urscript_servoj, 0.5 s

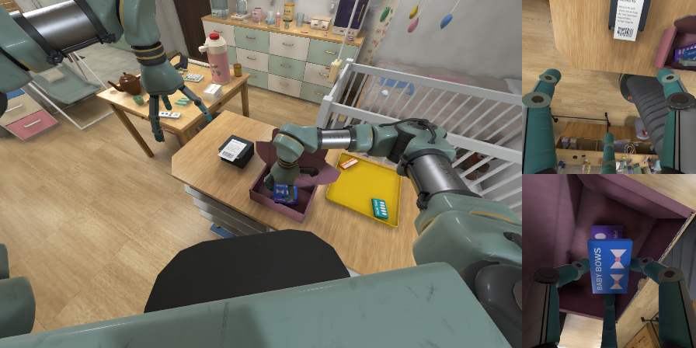R joints 75 35 -91 114 -138 104 93, 427 -137 74, 0 0 -100, -70 72 0, 59, tips 0 -37 147, 34 20 146, -31 19 146. L joints 107 28 -94 81 -116 119 -77, 556 160 317, 0 0 -100, 0 -100 0, 142, tips 0 82 147, 71 -41 147, -71 -41 147. Torso joints 417. Base. Camera 100 -11 623, 59 -9 -80, -14 -99 0
servoj([1.3116, 0.6195, -1.5940, 1.9958, -2.4041, 1.8130, 1.6200]) # right
rq_move(149) # right
set_thumb([0.000, -0.037, 0.147]) # right
set_index([0.034, 0.020, 0.146]) # right
set_middle([-0.031, 0.019, 0.146]) # right
servoj([1.8651, 0.4939, -1.6346, 1.4208, -2.0308, 2.0744, -1.3402]) # left
rq_move(0) # left
set_thumb([0.000, 0.082, 0.147]) # left
set_index([0.071, -0.041, 0.147]) # left
set_middle([-0.071, -0.041, 0.147]) # left
set_torso([0.417])
set_base([0.000, 0.000, 0.0000])

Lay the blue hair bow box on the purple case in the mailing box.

servoj([1.2288, 0.6078, -1.6180, 1.9377, -2.4610, 1.7423, 1.6237]) # right
rq_move(175) # right
set_thumb([0.000, -0.033, 0.146]) # right
set_index([0.027, 0.017, 0.145]) # right
set_middle([-0.027, 0.016, 0.145]) # right
set_base([0.000, 0.000, -0.0003])
